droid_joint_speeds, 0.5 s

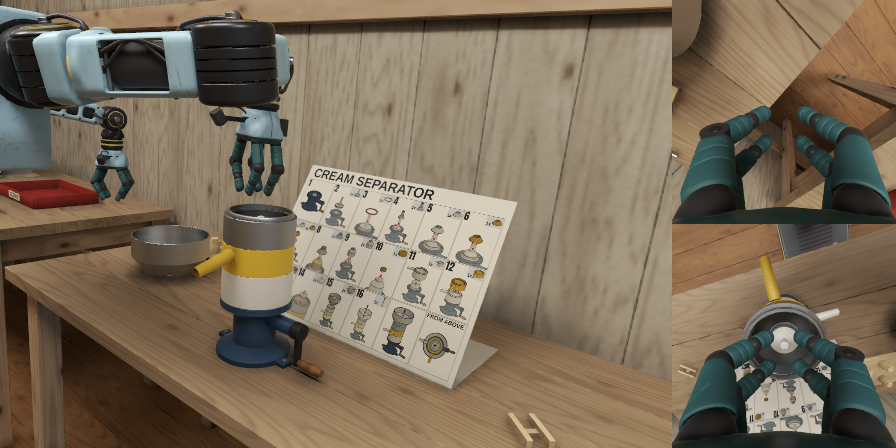R joints 105 79 -95 124 100 -97 -30, 375 -301 323, -5 1 -100, 26 97 0, 19, tips 19 -18 131, 19 18 131, -19 17 131, -19 -17 131. L joints 69 62 -79 72 -97 79 140, 515 446 164, 0 0 -100, -65 76 0, 26, tips 19 21 131, 19 -21 131, -19 -21 131, -19 21 131. Torso joints 744. Base. Camera -246 -964 473, 78 59 -22, 62 -78 9

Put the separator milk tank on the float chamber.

[0.02, -0.01, 0.04, -0.02, 0.04, -0.05, 0.00, 0.83, 0.000, 0.000, 0.000, 0.000, 0.000, 0.000, 0.000, 0.000, 0.000, 0.000, 0.000, 0.000, 0.00, 0.00, 0.00, 0.00, 0.00, 0.00, 0.00, 0.77, 0.000, 0.000, 0.000, 0.000, 0.000, 0.000, 0.000, 0.000, 0.000, 0.000, 0.000, 0.000, 0.000, 0.000, 0.000, 0.000]
